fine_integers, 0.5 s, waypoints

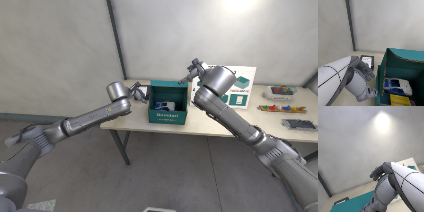R 681 -74 1195, 47 60 -65, 85 -51 14, 85, tips 10 0 134, 25 101 136, 7 101 136, -12 102 132. L 691 145 1010, 18 -54 -82, -91 -41 8, 30, tips 15 -28 134, 25 -74 135, 7 -74 135, -12 -75 131. Base. Head 5 46. Camera 137 7 1538, 69 6 -72, 9 -100 0
68128,-7353,119476,-22312,-13523,-11306,8485,1029,17,13444,2467,10135,13554,689,10109,13557,-1155,10202,13152,69080,14511,101001,22698,-14190,6475,2954,1484,-2807,13438,2504,-7364,13549,673,-7398,13550,-1161,-7462,13108,0,0,0,868,8005

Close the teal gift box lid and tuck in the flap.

73630,2600,119831,-21106,-18795,-5707,8479,994,33,13443,2463,10148,13552,685,10122,13559,-1148,10176,13149,70271,13229,98865,21709,-16094,4660,2943,1495,-2791,13440,2502,-7329,13550,669,-7415,13549,-1159,-7462,13105,0,-2,1,873,8005
